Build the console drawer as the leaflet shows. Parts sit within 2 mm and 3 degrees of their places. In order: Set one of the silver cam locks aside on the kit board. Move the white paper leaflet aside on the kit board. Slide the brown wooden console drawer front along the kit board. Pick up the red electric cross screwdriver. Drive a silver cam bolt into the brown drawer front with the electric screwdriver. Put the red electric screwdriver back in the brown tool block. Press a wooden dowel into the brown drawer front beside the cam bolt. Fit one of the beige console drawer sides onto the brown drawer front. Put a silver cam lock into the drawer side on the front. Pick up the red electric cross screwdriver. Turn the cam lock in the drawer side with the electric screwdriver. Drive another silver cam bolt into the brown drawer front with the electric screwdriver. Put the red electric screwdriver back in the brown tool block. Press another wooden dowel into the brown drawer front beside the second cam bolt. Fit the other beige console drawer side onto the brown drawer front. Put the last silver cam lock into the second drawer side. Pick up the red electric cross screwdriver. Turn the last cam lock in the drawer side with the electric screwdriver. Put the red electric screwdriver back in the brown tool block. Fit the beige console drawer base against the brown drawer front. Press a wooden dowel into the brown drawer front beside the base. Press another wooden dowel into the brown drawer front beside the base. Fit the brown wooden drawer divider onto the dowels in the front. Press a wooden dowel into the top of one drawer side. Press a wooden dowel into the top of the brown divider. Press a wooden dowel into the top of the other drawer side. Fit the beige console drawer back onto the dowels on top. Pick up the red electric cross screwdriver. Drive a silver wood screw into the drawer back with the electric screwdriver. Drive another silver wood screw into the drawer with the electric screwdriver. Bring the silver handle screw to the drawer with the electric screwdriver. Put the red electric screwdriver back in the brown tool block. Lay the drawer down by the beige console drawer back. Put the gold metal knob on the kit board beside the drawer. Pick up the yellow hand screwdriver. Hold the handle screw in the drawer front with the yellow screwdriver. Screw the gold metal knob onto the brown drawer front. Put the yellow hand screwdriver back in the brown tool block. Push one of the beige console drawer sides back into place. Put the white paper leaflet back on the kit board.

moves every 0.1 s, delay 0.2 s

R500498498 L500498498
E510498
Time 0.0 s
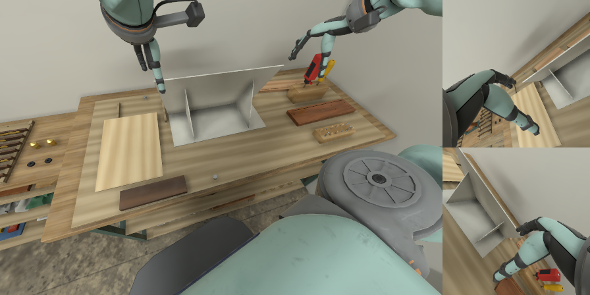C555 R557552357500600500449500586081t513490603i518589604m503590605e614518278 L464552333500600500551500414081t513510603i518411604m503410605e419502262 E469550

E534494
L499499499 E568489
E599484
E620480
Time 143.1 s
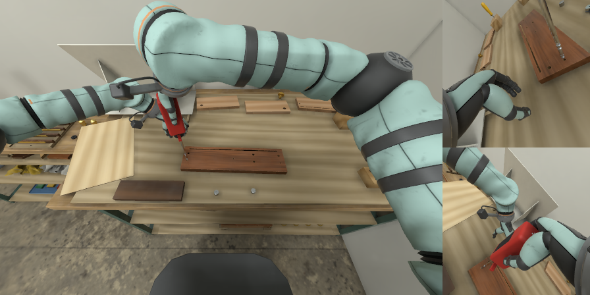C552 R467564327488599498466498594035t509515604i515563605m501563605e554534307 L456609353498600495405497469034t513484605i518438605m504437605e393548292 E500542

Rt507545479
R502499499
R502500499
hold
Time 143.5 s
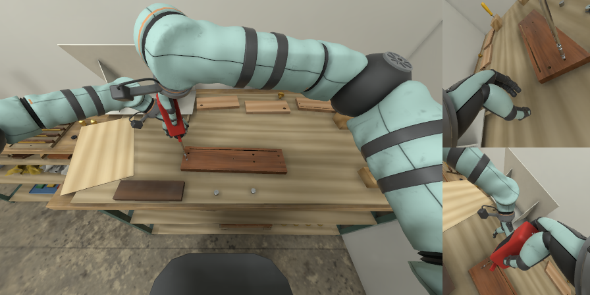C552 R467564327488599498466498594035t509515604i515563605m501563605e554534307 L456609353498600495405497469034t513484605i518438605m504437605e393548292 E500542

R501499498
hold
hold
R501498499
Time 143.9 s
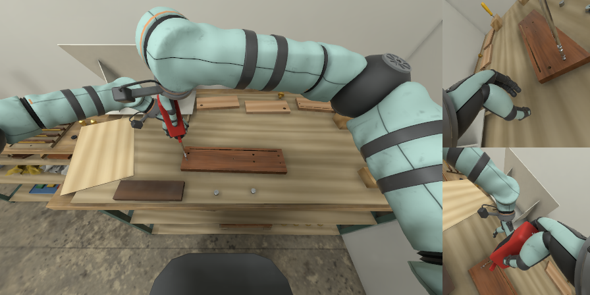C552 R467565327488599498466498594035t510515604i515563605m501563605e554535307 L456609353498600495405497469034t513484605i518438605m504437605e393548292 E500542

hold
hold
R502498499
hold
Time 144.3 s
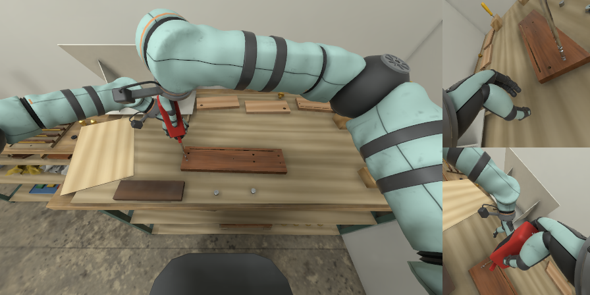C552 R467565327488599498466498594035t510515604i515563605m501563605e554535307 L456609353498600495405497469034t513484605i518438605m504437605e393548292 E500542

R501499498
hold
hold
R501500499
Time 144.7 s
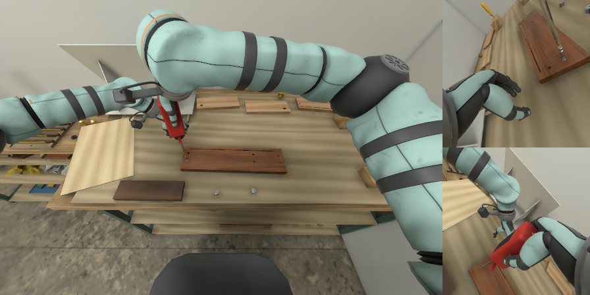C552 R467566327488599498466498594035t510515604i515563605m501563605e554535307 L456609353498600495405497469034t513484605i518438605m504437605e393548292 E500542

hold
hold
R501501499
hold
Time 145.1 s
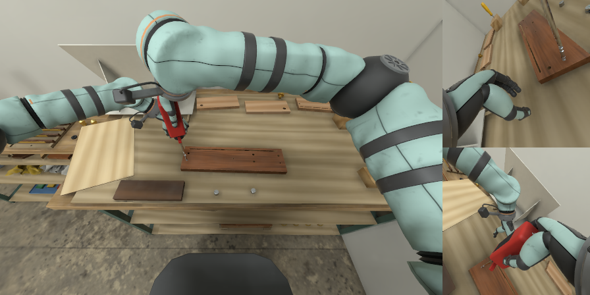C552 R467566327488599498466498594035t510515604i515563605m501563605e554535307 L456609353498600495405497469034t513484605i518438605m504437605e393548292 E500542

hold
hold
hold
R502501499
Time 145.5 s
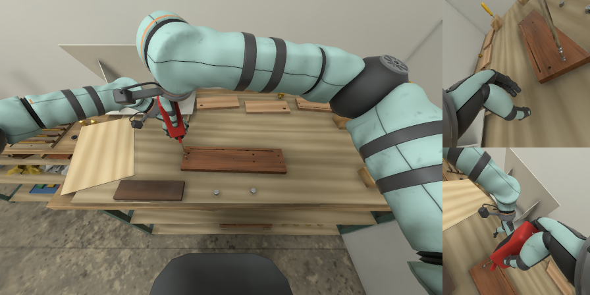C552 R467566327488599498466498594035t509515604i515563605m501563605e554535307 L456609353498600495405497469034t513484605i518438605m504437605e393548292 E500542

hold
hold
R501501499
hold
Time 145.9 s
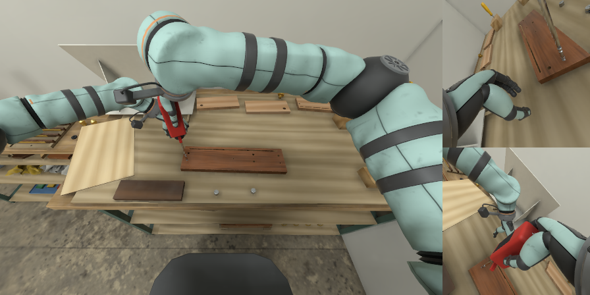C552 R467566327488599498466498594035t509515604i515563605m501563605e554536307 L456609353498600495405497469034t513484605i518438605m504437605e393548292 E500542

hold
hold
hold
hold
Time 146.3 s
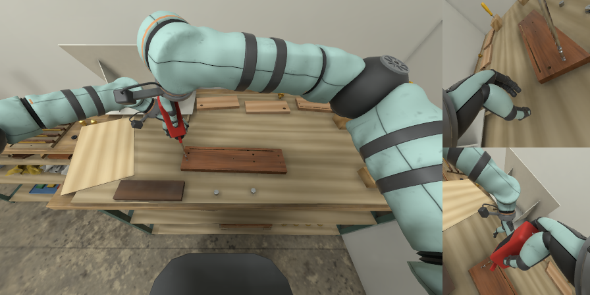C552 R467566327488599498466498594035t509515604i515563605m501563605e554536307 L456609353498600495405497469034t513484605i518438605m504437605e393548292 E500542

hold
Rt508545479m502482494
hold
hold
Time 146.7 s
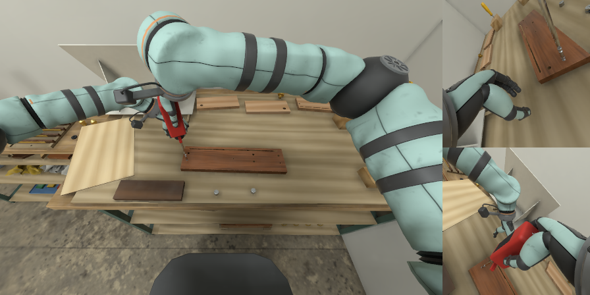C552 R467566327488599498466498594035t509515604i515563605m501563605e554536307 L456609353498600496405497469034t513484605i518438605m504437605e393548292 E500542

hold
hold
hold
hold
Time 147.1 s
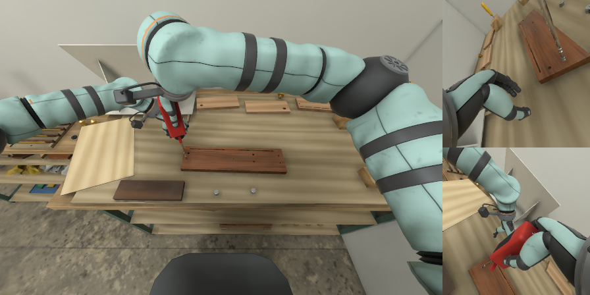C552 R467566327488599498466498594035t509515604i515563605m501563605e554536307 L456609353498600496405497469034t513484605i518438605m504437605e393548292 E500542

hold
R502501500
R502502500
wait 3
R501503499
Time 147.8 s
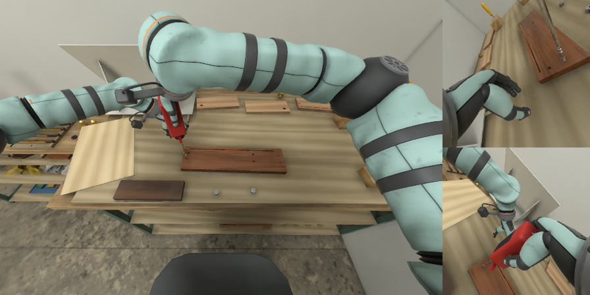C552 R467566327488599498466498594035t510515604i515563605m501563605e555536308 L456609353498600496405497469034t513484605i518438605m504437605e393548292 E500542

Rt508545478
hold
hold
hold
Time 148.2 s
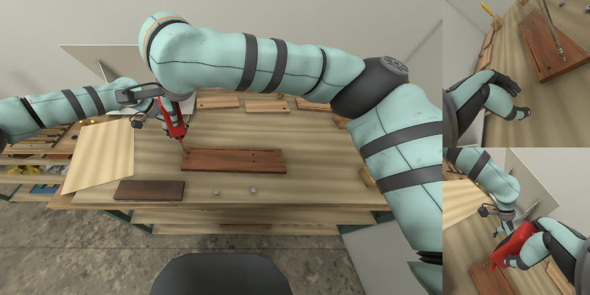C552 R467566327488599498465498594035t510515604i515563605m501563605e555536308 L456609353498600496405497469034t513484605i518438605m504437605e393548292 E500542

hold
hold
hold
hold
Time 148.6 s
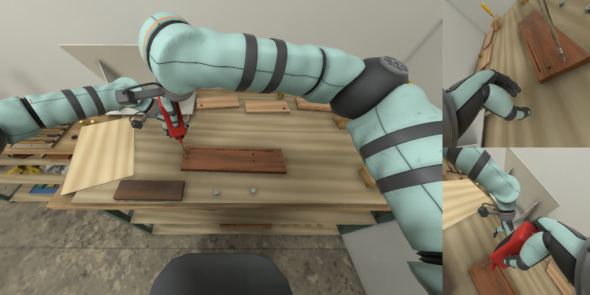C552 R467566327488599498465498594035t510515604i515563605m501563605e555536308 L456609353498600496405497469034t513484605i518438605m504437605e393548292 E500542

hold
hold
hold
hold
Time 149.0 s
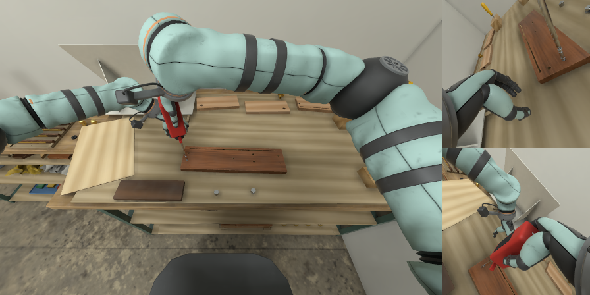C552 R467566327488599498465498594035t510515604i515563605m501563605e555536308 L456609353498600496405497469034t513484605i518438605m504437605e393548292 E500542

hold
hold
hold
hold
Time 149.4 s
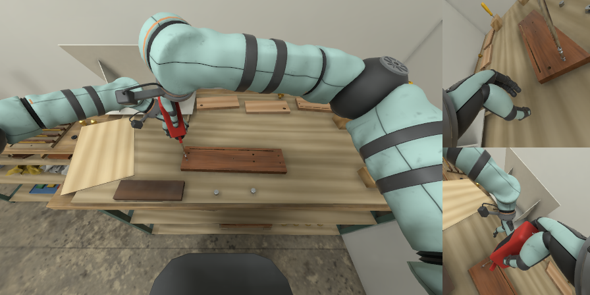C552 R467566327488599498465498594035t510515604i515563605m501563605e555536308 L456609353498600496405497469034t513484605i518438605m504437605e393548292 E500542

Rt509546478
hold
hold
hold
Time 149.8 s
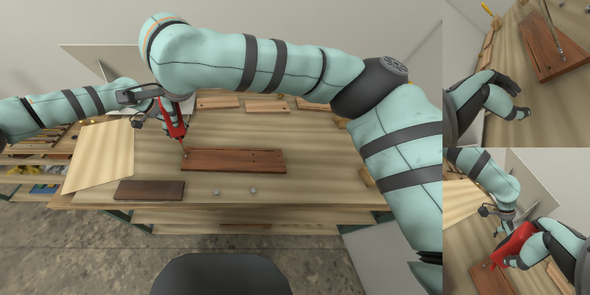C552 R467566327488599498465498594035t510515604i515563605m501563605e555536308 L456609353498600496405497469034t513484605i518438605m504437605e393548292 E500542

hold
hold
hold
hold
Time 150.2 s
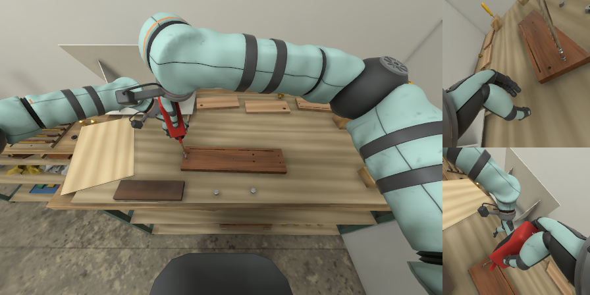C552 R467566327488599498465498594035t511515604i515563605m501563605e555536307 L456609353498600496405497469034t513484605i518438605m504437605e393548292 E500542

hold
hold
hold
hold
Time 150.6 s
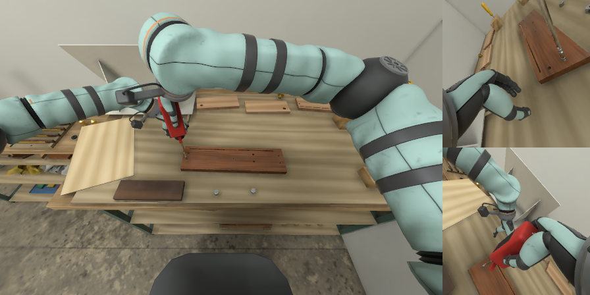C552 R467566327489599498465498594035t511515604i515563605m501563605e555536307 L456609353498600496405497469034t513484605i518438605m504437605e393548292 E500542

hold
hold
hold
hold
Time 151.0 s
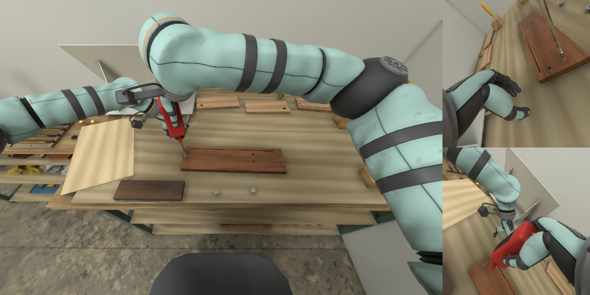C552 R467566327489599498465498594035t511515604i515563605m501563605e555536307 L456609353498600496405497469034t513484605i518438605m504437605e393548292 E500542

hold
R501504499
R501505499
R501506499
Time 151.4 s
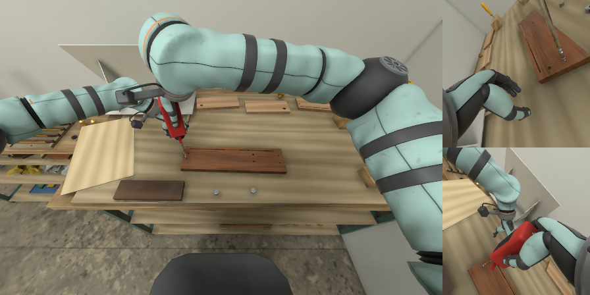C552 R467566327488599498465498594035t511515604i515563605m501563605e555536307 L456609353498600496405497469034t513484605i518438605m504437605e393548292 E500542

hold
R501507500
hold
hold
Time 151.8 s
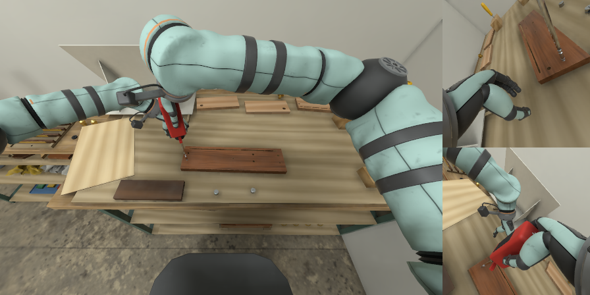C552 R467567328488599498465498594035t511515604i515562605m502563605e555536308 L456609353498600496405497469034t513484605i518438605m504437605e393548293 E500542

R500507499
hold
hold
hold
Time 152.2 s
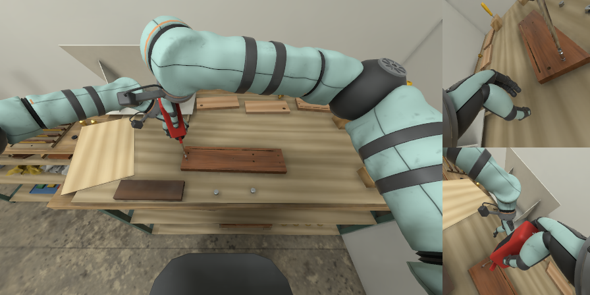C552 R467567328488599498465498594035t510515604i515562605m502563605e555537308 L456609353498600496405497469034t513484605i518438605m504437605e393548293 E500542

R501507500
hold
hold
hold
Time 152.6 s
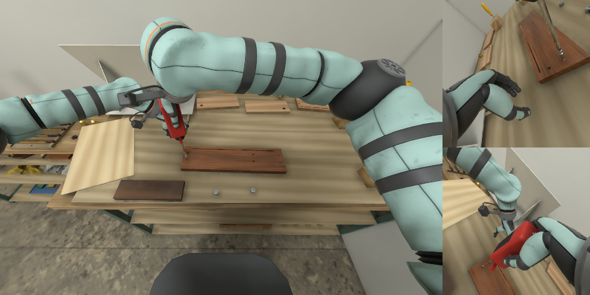C552 R467567328488599498465498594035t510515604i515562605m502563605e555537308 L456609353498600496405497469034t513484605i518438605m504437605e393548293 E500542

R501507499
hold
hold
hold
